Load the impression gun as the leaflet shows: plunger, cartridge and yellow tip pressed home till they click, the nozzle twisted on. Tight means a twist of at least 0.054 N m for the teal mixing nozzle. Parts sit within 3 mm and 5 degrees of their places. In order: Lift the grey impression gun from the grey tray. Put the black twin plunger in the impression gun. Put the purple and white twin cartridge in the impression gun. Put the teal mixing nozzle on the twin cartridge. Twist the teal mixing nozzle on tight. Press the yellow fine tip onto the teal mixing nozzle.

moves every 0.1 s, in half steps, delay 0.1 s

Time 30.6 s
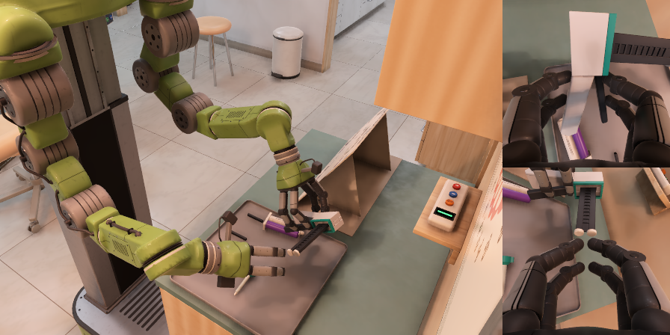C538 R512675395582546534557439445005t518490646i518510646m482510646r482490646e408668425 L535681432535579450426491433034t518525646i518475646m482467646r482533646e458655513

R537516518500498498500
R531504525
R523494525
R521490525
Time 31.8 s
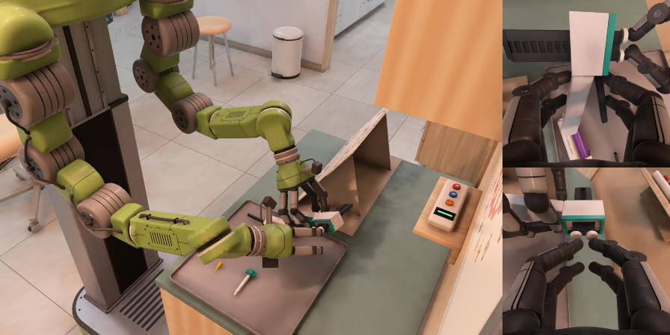C538 R534676411582543537557438446006t518489646i518511647m482511646r482489646e418667426 L535681432535579450426491433034t518525646i518475646m482467646r482533646e458655513

R511498514 L500498502500502498500
R511498514 L500498502500504498500
R511498516 L500496502502506498500
R513498515 L498496500502508498500
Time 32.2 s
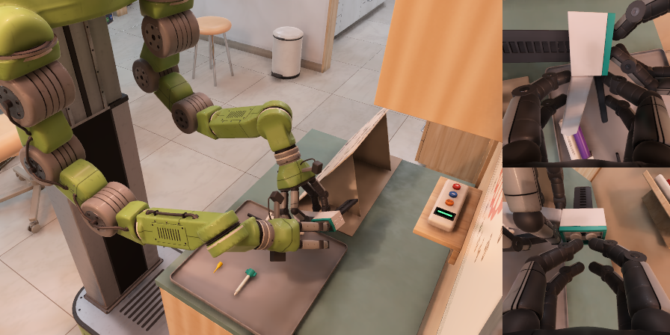C538 R538676414582543537557438446006t518489646i518511646m482511646r482489646e420667427 L535681432535579450425491434034t519525645i518475646m482467646r482533646e458655513

R515498517 L498496498502508498500
R515500517 L496498496502510498500
R511500516t501499501 L492498494502508498500t499475490i500543478m500545481r500460485
R504500512
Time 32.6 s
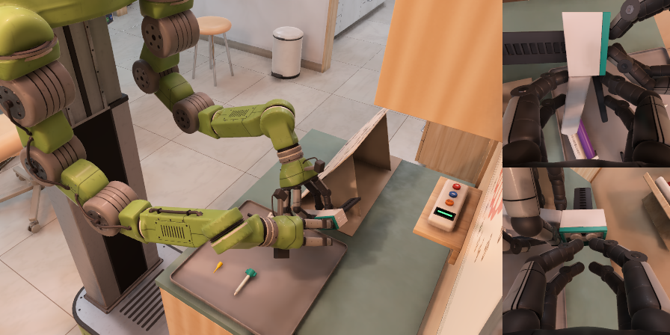C538 R540676416582543537557438445006t518490646i518511646m482511646r482489646e421666427 L537681433535579450424493436034t519522645i518472646m482466646r482532645e459655513

R496498502 L486498493500500500500t500476489m500545481r500461484
R488498493 L484498491498498500500
R481498485 L486498493498498500500
R475500479 L492498496500500500500
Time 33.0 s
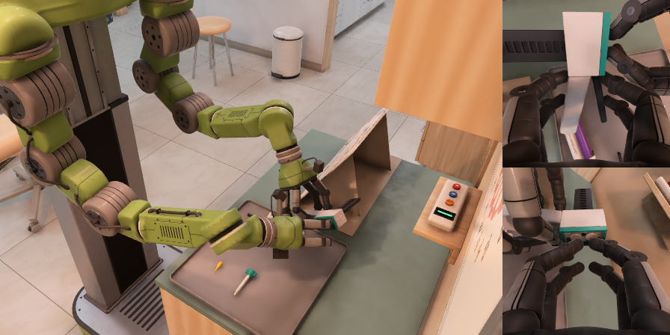C538 R538676415582543537557438445006t518490646i518511646m482511646r482489646e420667427 L536681433535579450426491434034t519522645i518473646m482465647r482531645e458655513

R473500475
R475498477 L498498500i500542479
R485496485
R494498496
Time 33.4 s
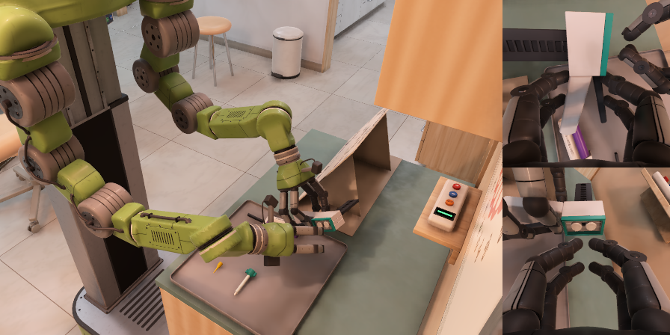C538 R534676411582543537557438446006t519489647i518511647m482511646r482489646e417667426 L535681432535579450426491434034t519523645i518473646m482465647r482531645e458655513

hold
hold
R482502493496496502500t500498500i500503500m500503500r500497500 L502462488506494508500e531482469
R465504487490492504500t500492500i500508500m500509500r500491500 L505428472515488517500e559462435
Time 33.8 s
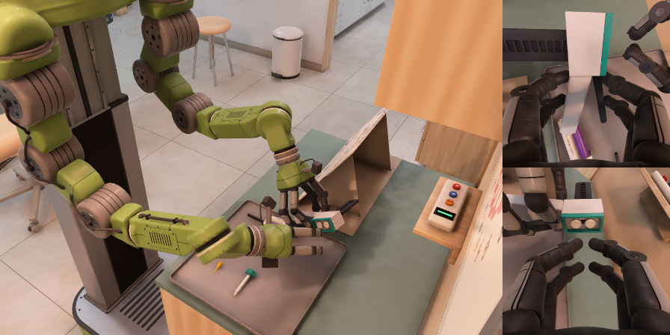C538 R533676410582543537557438446007t519489647i518511647m482511646r482489646e417667426 L535681432535580451426491433034t519523645i518473646m482465647r482531645e458655513

R468508501482484507500t500487500i500513500m500514500r500486500 L508408462519486521500e575446417
R481514525476478509500t500484500i500517500m500517500r500483500e510508498 L508412464519488523500
R490514536472476509500t500487500i500514500m500514500r500486500e518510501 L509410466517488523500
R490516540472476511500i500509500 L507408468517486521500
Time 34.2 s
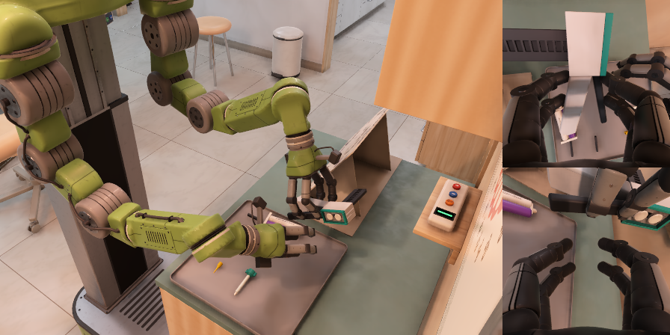C538 R527679412575553540566435462037t519473647i518526647m482526646r482474646e417667426 L537664425525590464434489425034t519523645i518473646m482465647r482531645e471645498

R490512540470476511500 L507406466519486521500
R488516541472476511500 L505416468517488519500
R490514538472476511500 L503442480510492512500
R490514538472474511500
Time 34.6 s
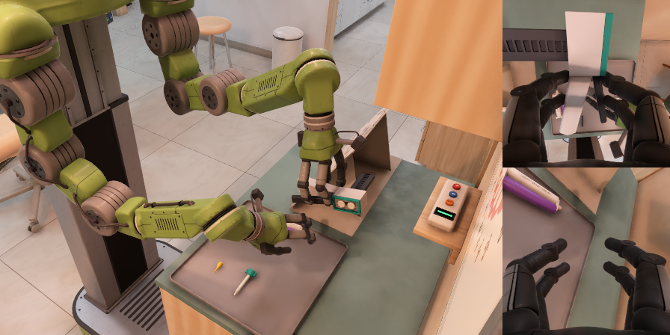C538 R525683420564566540575435488048t519468647i518532647m482532646r482468646e419667427 L538647418514597478443489418034t519523645i518473646m482465647r482531645e482623484

R490514542472474511500
R490514542472476511500
R490514540472476511500
R490516538472476511500
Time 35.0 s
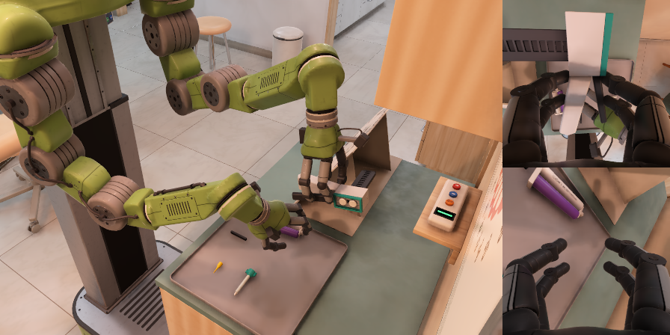C538 R523687428551578535580441515048t519468647i518532647m482532646r482468646e422665430 L538646418513597479444490418034t519523645i518473646m482465647r482531645e483620483

R490516540472476511500
R488514541472476511500
R490514538474476511500
R492512538474476511500
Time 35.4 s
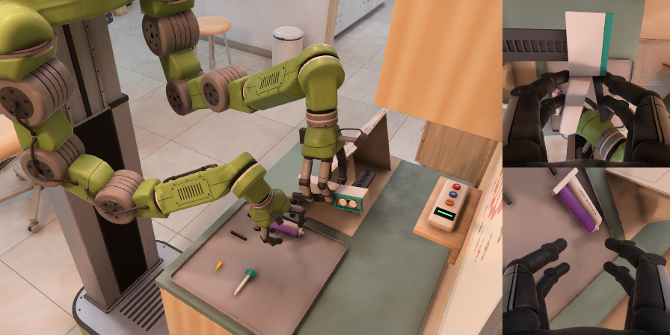C538 R520690436539588526579453540048t519468647i518532647m482532646r482468646e425664434 L538646418513597479444490418034t519523645i518473646m482465647r482531645e483620483

R495510536477474513500
R499506534479472513500
R503504530479472513500
R505500528481472515500
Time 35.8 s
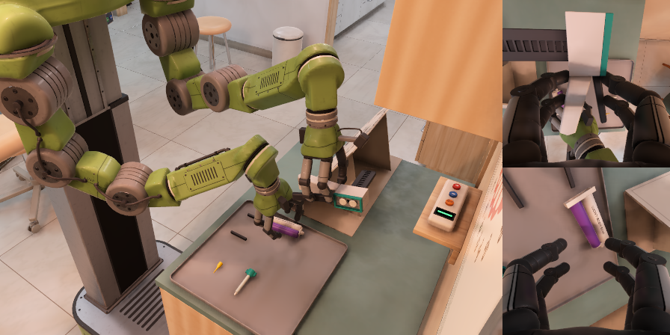C538 R520693443527595517573469561048t519468647i518532647m482532646r482468646e430661438 L538646418513597479444490418034t519523645i518473646m482465647r482531645e483620483

R509498526483472517500
R513496523485472517500
R515494521487470517500
R517490519487470517500
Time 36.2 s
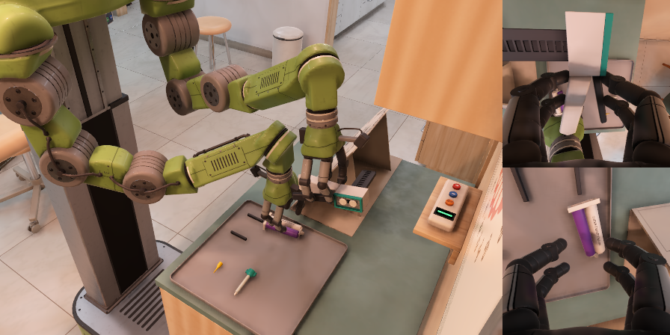C538 R522693448512599509561485578048t519468647i518532647m482532646r482468646e439655441 L538646418513597479444490418034t519523645i518473646m482465647r482531645e483620483

R517490519487470519500
R515490519487472517500
R507494514492482510500
hold
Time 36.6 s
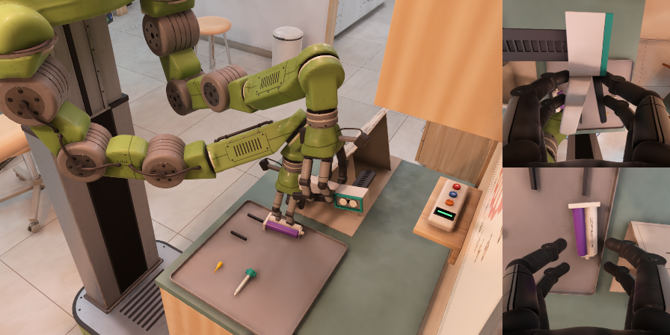C538 R525691451499600501544500590048t519468647i518532647m482532646r482468646e450647445 L538646418513597479444490418034t519523645i518473646m482465647r482531645e483620483

hold
hold
hold
hold
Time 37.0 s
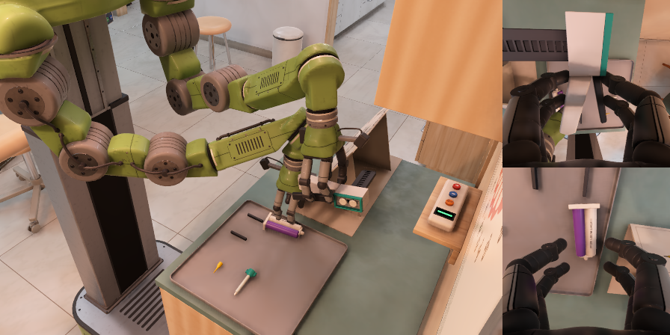C538 R525691452498600501543500590048t519468647i518532647m482532646r482468646e451646446 L538646418513597479444490418034t519523645i518473646m482465647r482531645e483620483

L496496500
R498498500
hold
L496498500
hold
R496504500 L498498498
R490534502500498498500 L500498492
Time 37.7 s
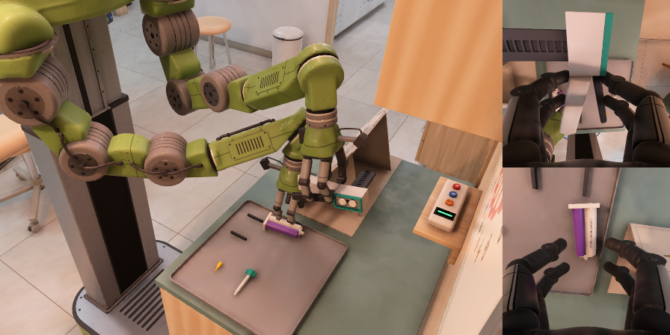C538 R525691452498600501543500590048t519468647i518532647m482532646r482468646e451646446 L538646418513597479444490418034t519523645i518473646m482465647r482531645e483620483

R486564505498496496500 L499496484
R488566502 L499496480
R494546500 L501496478
R494524498 L501498478
